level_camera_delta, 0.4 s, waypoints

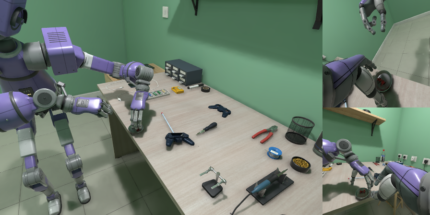R -221 409 652, 38 79 48, 92 -33 -19, 9, tips 14 30 124, 15 64 125, 6 44 74, -10 40 66. L -109 498 736, 0 100 0, 16 0 99, 91, tips 15 7 124, 21 -100 125, 4 -100 125, -13 -100 122. Camera 550, 0 50 86, 100 -1 0

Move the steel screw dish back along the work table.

R501500500499500499499t500500500i499501500m500500500r500500500 L491529489500500500500t500500500i500500500m500500500r500501500
